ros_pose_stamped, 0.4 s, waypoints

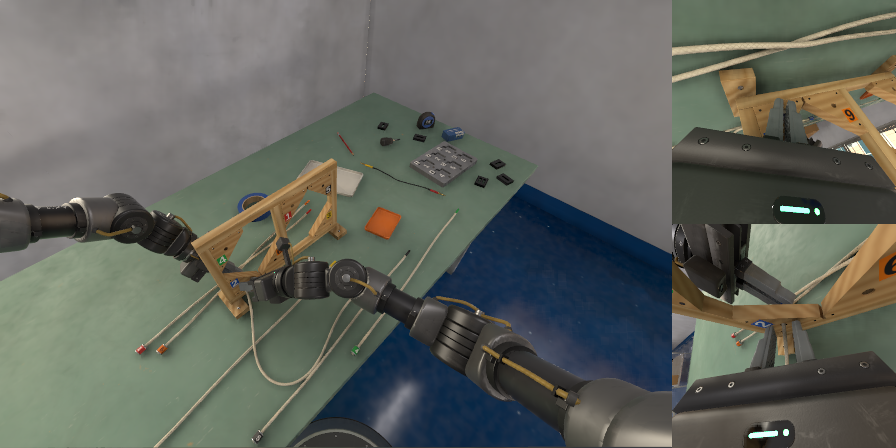R 477 213 79, 26 79 -55, 66 -57 -50, 24. L 515 258 65, -3 -61 -79, 62 -63 47, 5. Base. Head 0 50. Camera 127 0 724, 64 0 -77, 0 -100 0
right_pose: {position: {x: 0.4765, y: 0.2133, z: 0.0794}, orientation: {x: -0.841, y: -0.265, z: -0.276, w: 0.383}}
right_gripper: {position: 0.0236}
left_pose: {position: {x: 0.5148, y: 0.2579, z: 0.0645}, orientation: {x: 0.896, y: 0.304, z: -0.120, w: 0.301}}
left_gripper: {position: 0.0048}
base: {forward: 0.0000, left: 0.0000, turn_left: 0.000}
head: {pan: -0.001, tilt: 0.871}

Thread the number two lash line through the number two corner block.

right_pose: {position: {x: 0.4722, y: 0.2053, z: 0.0860}, orientation: {x: -0.840, y: -0.265, z: -0.276, w: 0.383}}
left_pose: {position: {x: 0.5160, y: 0.2591, z: 0.0643}, orientation: {x: 0.896, y: 0.304, z: -0.120, w: 0.301}}
left_gripper: {position: 0.0000}
head: {pan: -0.004, tilt: 0.872}
